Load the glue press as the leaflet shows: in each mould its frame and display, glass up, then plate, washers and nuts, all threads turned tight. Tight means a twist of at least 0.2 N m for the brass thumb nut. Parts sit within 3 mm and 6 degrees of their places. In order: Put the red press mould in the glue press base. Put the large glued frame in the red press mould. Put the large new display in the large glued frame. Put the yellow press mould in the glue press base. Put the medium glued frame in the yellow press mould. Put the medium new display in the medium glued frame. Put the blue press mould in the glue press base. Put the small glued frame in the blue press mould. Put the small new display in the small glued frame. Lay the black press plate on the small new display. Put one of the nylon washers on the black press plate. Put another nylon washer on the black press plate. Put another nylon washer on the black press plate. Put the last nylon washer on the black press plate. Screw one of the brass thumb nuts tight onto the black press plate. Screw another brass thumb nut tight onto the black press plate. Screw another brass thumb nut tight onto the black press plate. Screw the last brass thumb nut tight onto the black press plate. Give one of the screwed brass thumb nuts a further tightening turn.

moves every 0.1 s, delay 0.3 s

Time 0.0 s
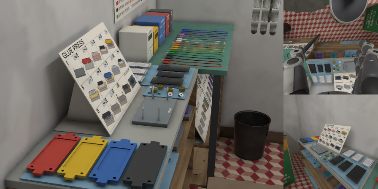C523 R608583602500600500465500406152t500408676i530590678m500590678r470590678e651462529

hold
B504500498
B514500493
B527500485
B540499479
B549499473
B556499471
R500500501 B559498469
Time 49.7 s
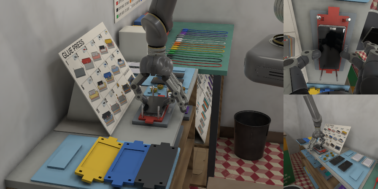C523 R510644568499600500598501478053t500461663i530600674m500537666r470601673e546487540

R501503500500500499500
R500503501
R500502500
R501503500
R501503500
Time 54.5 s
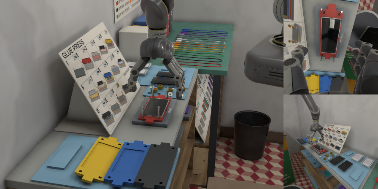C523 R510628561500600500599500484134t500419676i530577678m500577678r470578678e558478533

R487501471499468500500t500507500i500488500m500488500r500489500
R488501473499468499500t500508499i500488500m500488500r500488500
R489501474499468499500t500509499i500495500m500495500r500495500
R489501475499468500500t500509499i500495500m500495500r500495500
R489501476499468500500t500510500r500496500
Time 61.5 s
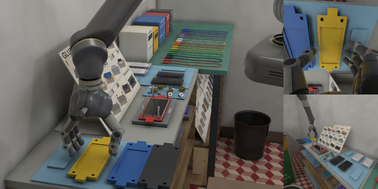C523 R465643490500600500403500525083t500445676i530552678m500552678r470552678e530507524

R501508500
R500505500
hold
hold
Rt500509500i500491500m500491500r500491500
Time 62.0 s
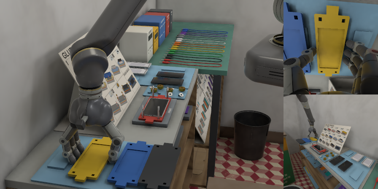C523 R464648489499600500403499524083t500445676i530552678m500552678r470552678e529511523

Rt500512500i500488500m500488500r500488500
Rt500507500i500488500m500488500r500488500
Rt500501500i500499500m500501500r500501500
Rt500509500i500498500m500498500r500498500
Rt500518498i500495499m500494499r500495499
Rt500523497i500490499m500490499r500491499
Rr500490499
Rt500522497i500489499m500489499r500489499
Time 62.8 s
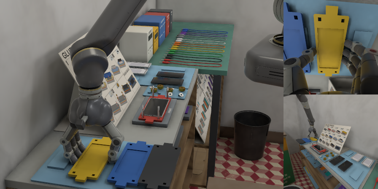C523 R464648489499600500403499524076t500447676i530547678m500547678r470547678e529511523

hold
R500497500e500499504
R500488500
R502475505
R507464512
R513465523
R520476536
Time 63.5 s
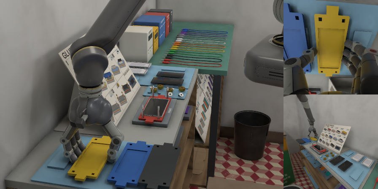C523 R464646489499600500403499524074t500449676i530547678m500546678r470546678e529510524

R525488544
R526495547
R527498547
R527499547500500498500
R527499547
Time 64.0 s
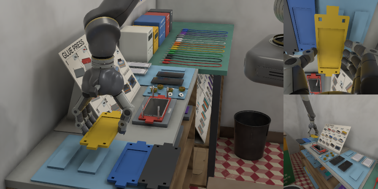C523 R473632504498600500403498524074t500449676i530547678m500546678r470546678e539494534

R526499547
R526499547
R527499547
R527499547501500499500
R526499546
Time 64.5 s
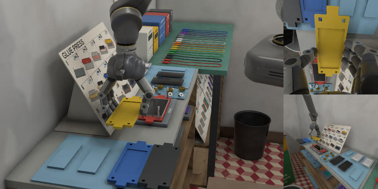C523 R488631531499600499403499524074t500449676i530547678m500546678r470546678e548485548

R525499545
R525500544500500499500
R521502536
R514505524
R507505513
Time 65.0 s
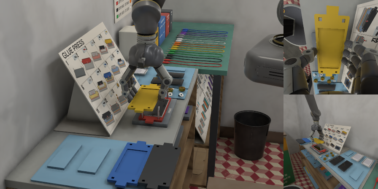C523 R503631557499600500403499523074t500449676i530547678m500546678r470546678e558479559

hold
R501500501
hold
hold
R499500500501499501500
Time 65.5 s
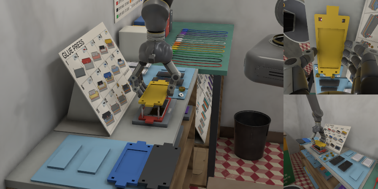C523 R509632569500600500403500523074t500449676i530547678m500546678r470546678e561479565

R499502499500499502500
R499504499
R500505500
R500506500
R500506500
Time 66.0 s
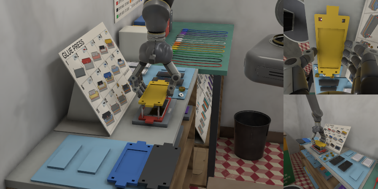C523 R509633568499600500403499522074t500449676i530547678m500546678r470546678e561479565

R500506500
R500506500
R500507500
R500506500
R500503500
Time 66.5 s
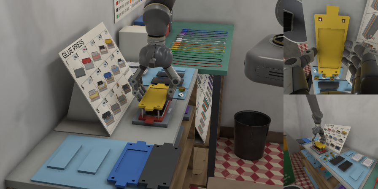C523 R509636568498600500403499522074t500449676i530547678m500546678r470546678e559481566

hold
hold
R501506500
R501513500
R500515500
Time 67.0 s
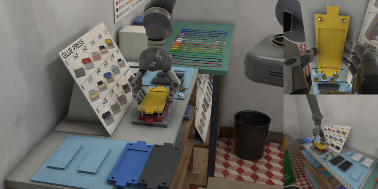C523 R509639568498600500403498522074t500449676i530547678m500546678r470546678e557482566

R501512500
R501506500
hold
hold
Rt500511499i500494499m500494499r500495499
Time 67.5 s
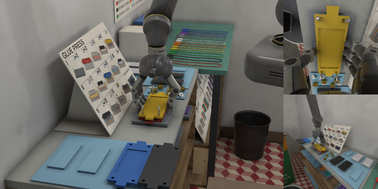C523 R509645568499600500403499523074t500449676i530547678m500546678r470546678e552486567

Rt500499500i500499500m500499500r500499500
R500499500t500498500i500501500m500502500r500501500
R500497500t500497500i500503500m500503500r500503500
R500491500t500497500i500504500m500504500r500504500
R501484500t500495500i500507500m500506500r500507500e513490502
R502477500t500497500i500505500r500505500e519486501
R504472500500501499500t500499500e522484497
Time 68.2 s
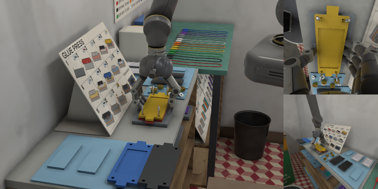C523 R509645568498600500403499523079t500446676i530548678m500548678r470548678e553486567

R506473498500501498500
R506479498
R503489500
hold
hold
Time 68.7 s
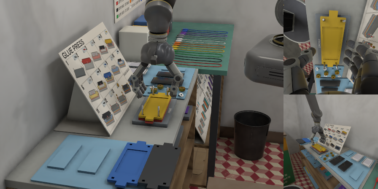C523 R511632568499600500403499523088t500443676i530554678m500554678r470554678e563478565

hold
Ri500501500r500501500
Rt500495502i500511501m500506501r500510501
Rt500485503i500531499m500517502r500531499
Rt500470501i500550491m500526501r500550492
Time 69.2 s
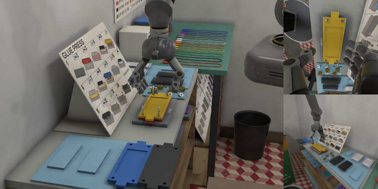C523 R512629568500600500403500523088t500443676i530554678m500554678r470554678e565476565

Rt500470499i500547486m500525500r500548486
Rt500481499i500535483m500520498r500536483
Ri500521486r500520487
Rt500495498i500512491r500513490
Rt500497498i500507494
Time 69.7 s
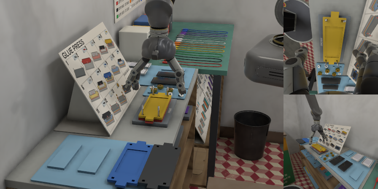C523 R512629568500600500403500523146t500414678i530607669m500583680r470607670e565476565

R500499502t500502499m500496500
R502499510t500511499m500488500
R504499522500502500500
R506501537500509500500t500510499m500490499
R509504548500516500500t500508499m500490499
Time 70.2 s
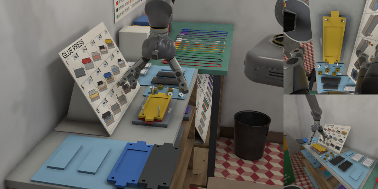C523 R512629569500600500403500523152t500410677i530624657m500587679r470624657e565476565

R511506554499521500500t500507500m500489500
R510506557499524500500t500507500m500488500
R510506558500526500500t500507500m500488500
R508506558501528500500t500507500m500488500
R502506557500529500500t500508500m500488500
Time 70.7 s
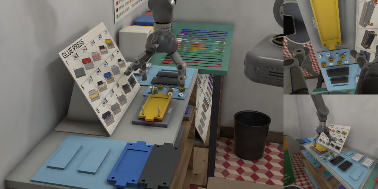C523 R516631593500600499413500548120t500425676i530624657m500569678r470625657e568478574

R494506557500530500500t500508500m500488500
R484506556500530500500t500509500m500488496
R475506552500529500500t500509499m500488490
R469506549501529500500t500510499m500494494
R465506547501528500500t500510500m500496493e477534516
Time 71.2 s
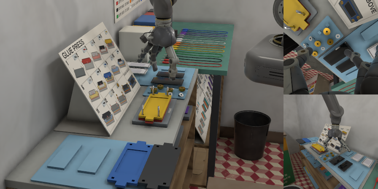C523 R517634625500600498452502588091t500435676i530624657m500550678r470625657e566486587

R463505546501526500500t500510500e478537516
R464506546501524500500t500512492
R466506542501520500500t500511490m500500499
R470506537501515501500t500502501i500498502m500496499r500499501
R479506527501508501500t500499501i500501500m500499500r500500499
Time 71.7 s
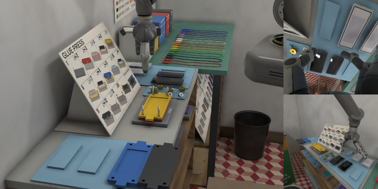C523 R499637653500600497505503600067t500449676i530624657m500539667r470625657e554505597

R487507516t500502497
R493504508t500504497i500498502m500497499r500499500
Rt500501496i500499500m500502500r500503497
Rt500500497m500502500r500503497
Rr500503497
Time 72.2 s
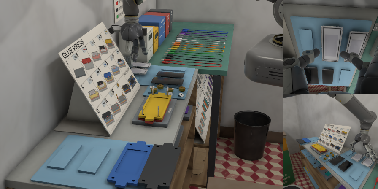C523 R487641668500600497524503597057t500457669i530625656m500538667r470621661e546527604

R500501500
R500506499t500500499i500501500r500506494
R501511499i500500501
R501513499i500500501
R501513500
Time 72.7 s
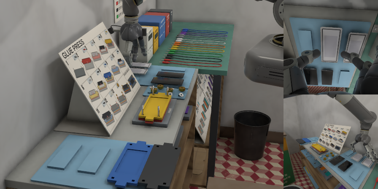C523 R487641668500600498524502597057t500459666i530624657m500539666r470617663e546527604

R500511500
R500509500
Ri500501499
hold
hold
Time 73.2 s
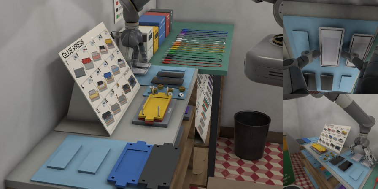C523 R487648668500600498524502597056t500459665i530624658m500539666r470619662e545531605

Ri500502498
Rm500496494
Rm500495494
Rt500501499i500502498m500499500
Rt500504499i500500499m500498503r500504496
R500499499i500496504m500496502r500499500
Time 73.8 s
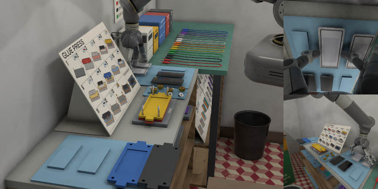C523 R487649668500600498524502597054t500459665i530623659m500537663r470619662e545532605

R500494499t500504499i500494505m500495499r500497503
R500488500t500503498i500494505r500497503
R500482501i500494504r500498502
R500483500i500495503r500497502
R500490500i500496503
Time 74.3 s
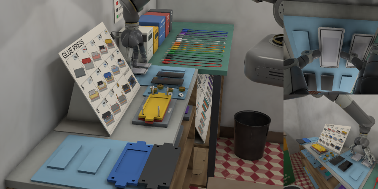C523 R487647668500600498524502597051t500461664i530617663m500535665r470615666e545531605

R500497500500500500500i500493504m500495498r500498501
Ri500494504r500497502
Ri500497501r500496503
R500498500i500497502r500496503
R501488500i500497502r500498501
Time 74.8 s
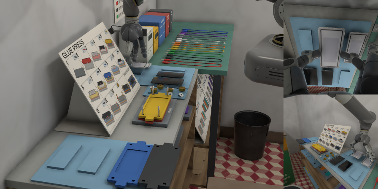C523 R487641668499600498524502597052t500461663i530608670m500536664r470611668e546527604

R503476499500498500500i500496502r500502498
R515468496500493500500i500498501r500502498
R528467493500487500500r500498501
R541478489500484500500i500498501r500495503
R547491482500482500500
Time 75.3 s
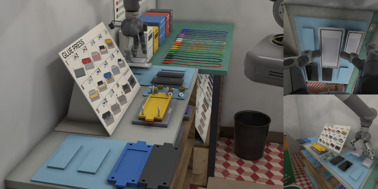C523 R488634668499600498521502598052t500461663i530602673m500536664r470608670e547523603

R541498468499480500500
R528499456499479499500r500497501
R514500448500479499500
R504500444500478499500r500497501
R500500444500477499500e507481481
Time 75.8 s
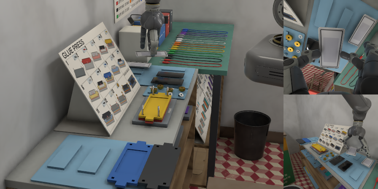C523 R510626656499600499487501599052t500461663i530601674m500536664r470604672e561499598

R499500445499476499500
R498500444499476499500
R498500444499477499500
R498500444499477500500
R498500444499478500500
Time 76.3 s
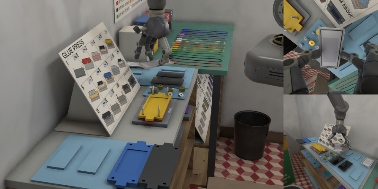C523 R512626625500600499445500583052t500461663i530601674m500536664r470600673e566486586

R499500445500479500500
R498500444500479500500
R498502444499480499500
R499507447499482499500
R498519456499484500500
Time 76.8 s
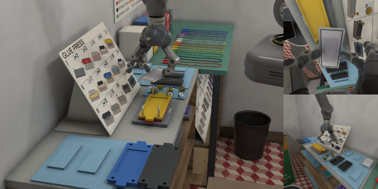C523 R511626593500600500414500552052t500461663i530600674m500536664r470600673e567479574

R499529467500487500500
R499530482500493500500
R500524495
R501514500
R501506501
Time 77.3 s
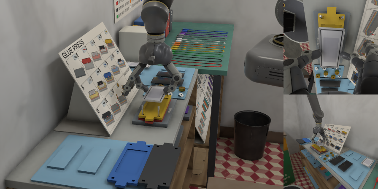C523 R510636569501600500403501523052t500461663i530600674m500536664r470600673e560480566

R500502500
hold
hold
hold
R500502501
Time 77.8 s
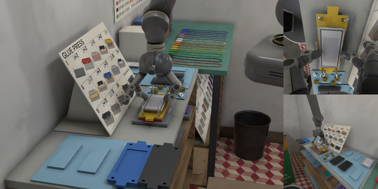C523 R510642569501600499403501523052t500461663i530600674m500536664r470600673e554485567

R500503501499499500500
R501503501
R501503502
R500503500
R500503500
R500504500
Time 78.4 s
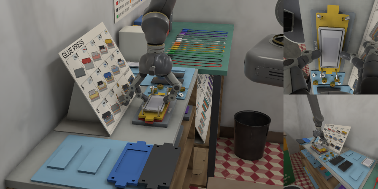C523 R510643569501600498402501522052t500461663i530600674m500536664r470600673e554485568

R500503500
R500502500
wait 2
R500501500t500501500m500497499
Rt500500501m500500501
R500500500t500498503m500502503
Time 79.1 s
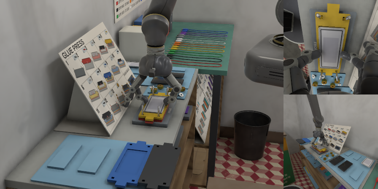C523 R510645569501600499402501522052t500461662i530600674m500536664r470600673e553487569

R500497500t500497504m500503505
R501489500t500497505m500503505
R502480500i500506497m500502503r500506497
R505474499501500500500i500515491r500514492
R508475498502500500500i500516490r500516490
R505485498t500500499i500513491r500515489
R502496499500500500500i500509493r500511491
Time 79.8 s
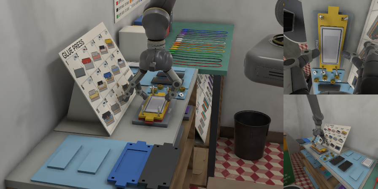C523 R510638569500600499402501522060t500457668i530604672m500540670r470603672e556483568

R500500501i500506495m500501500r500508494
Ri500505496
Ri500503497
Rt500493505i500498502m500507504r500496504
Rt500476510i500488509m500522509r500485511
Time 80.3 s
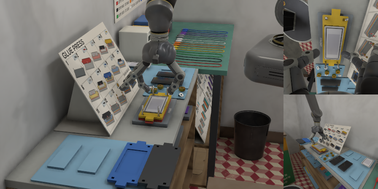C523 R512633569500600500402500522060t500457668i530622660m500541670r470624658e562478565

Rt500465510i500477514m500538509r500474517
Rt500459504i500479513m500534505r500477514
Ri500481509m500527499r500487506
Ri500489505r500498500
Rt500493498i500493503r500503498
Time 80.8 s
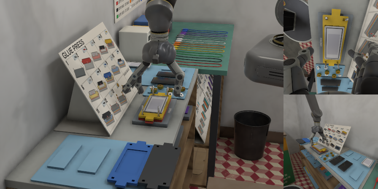C523 R512633569500600500402500522118t500430678i530605671m500571680r470602674e562478565

Rr500503498
Rt500503499i500494500m500496500r500497497
R500501500t500512500i500487500m500488500r500490497
R499502500i500488500m500488500
R499503500t500510499i500489499m500489499r500495497
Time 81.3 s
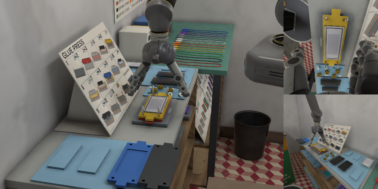C523 R512633569500600500402500522152t500407676i530591678m500590678r470588681e562478565

R499503500t500508499i500489500m500489500r500491499
R499502500t500507500i500488500m500488500r500489500
R499502500t500507500i500487500m500488500r500488500
R499503500t500507500i500488500m500488500r500488500
R499503500t500508499i500488500m500488500r500488500
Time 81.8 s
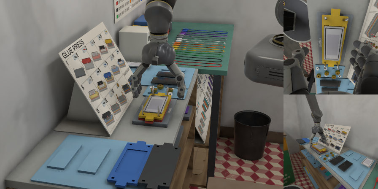C523 R512634569500600500402500522125t500423676i530571678m500571678r470573678e561479565

R499502500t500508499i500488500m500488500r500488500
R499502500t500509499i500488500m500488500r500488500
R499503500t500510500i500488500m500488500r500488500
R499503500t500511500i500488500m500488500r500488500
R499502500t500511500i500488500m500488500r500488500
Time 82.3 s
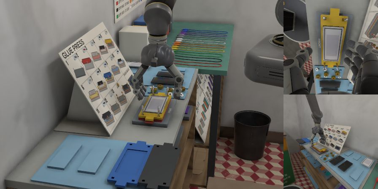C523 R511635569500600500403500522096t500434676i530552678m500553678r470555678e560480565

R499502500t500511500i500488500m500488500r500488500
R499503500t500512500i500488500m500488500r500488500
R499503500t500512500i500488500m500488500r500488500
R499502500t500512500i500488500m500488500r500488500
R499502501t500512500i500488500m500488500r500488500
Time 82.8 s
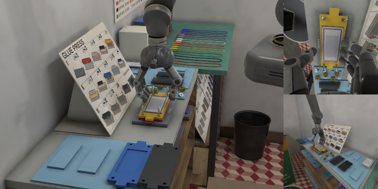C523 R511637569500600500402500522063t500448676i530534678m500535678r470537678e558481566

R499502501t500512500i500494500m500490500r500488500
R500503500t500512500i500495500m500494500r500494500
R500503500t500512500i500496500m500496500r500495500
R500503500t500512500
R500502500t500512500
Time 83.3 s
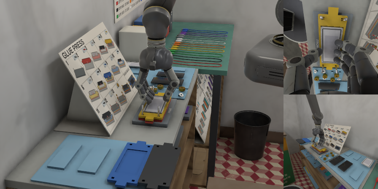C523 R510638569500600500402500522029t500465676i530519678m500518678r470519678e557482566

R500502500t500502499i500498499m500498499r500497499
R500503500t500503500i500499500m500500499r500499500
R499503500m500499500
R499503500t500505499i500498500m500499500r500498500
R500502500t500501500i500501500m500501501r500500499
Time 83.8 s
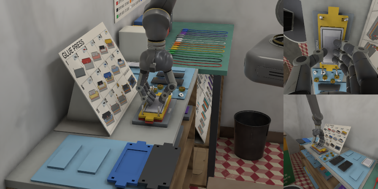C523 R510640569500600500403500522013t500478676i530515678m500515678r470515678e556483566

R501502500t500503499i500499499m500499499r500499499
R501503500499500500500t500501500i500501500m500501500r500502500
R500503500t500499500
R500504500t500502500i500499500m500499500r500499500
Rt500503499
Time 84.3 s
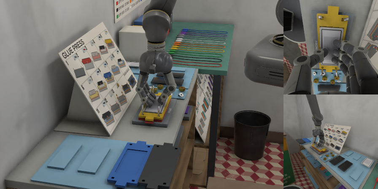C523 R510641569500600500402500522009t500482675i530514678m500514678r470514677e555484566

hold
hold
Ri500499500
hold
hold
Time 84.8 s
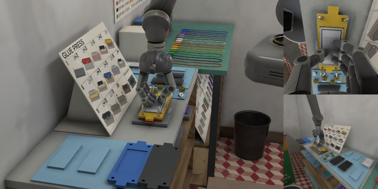C523 R510641569500600500402500522006t500483674i530514677m500513677r470513677e555484567

hold
R501504499500501500500
hold
R500504498
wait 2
R501503499
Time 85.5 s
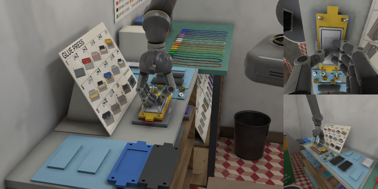C523 R510641569500600501403500523005t500484674i530513677m500513677r470513677e554484566

R501498500
R501492501
R501492501t500498502i500503501m500503501r500502501
hold
Rr500502501
Ri500501500m500501500
Rt500496500i500505500m500504500r500505500
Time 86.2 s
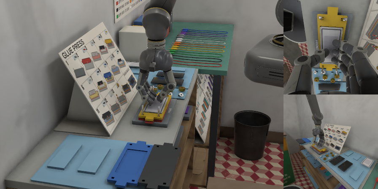C523 R510639569500600500403500523006t500484674i530513678m500513678r470513677e557482566

R500496501t500488500i500513500m500513500r500513500
R500493500t500480500i500520500m500520500r500517500
R500490500t500475500i500522500m500522500r500519500
R500489500t500472500i500525500m500521501r500526500
R500488500t500474500i500524500m500524500r500528500
